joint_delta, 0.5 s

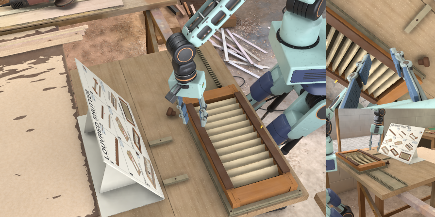R joints -47 39 -20 95 23 57 -50, 429 293 109, -16 4 -99, 91 -39 -16, 48. Torso joints 339. Camera 548 1135 1056, -2 -69 -73, -100 5 -2

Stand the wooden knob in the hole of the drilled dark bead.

R533552462432525588645500
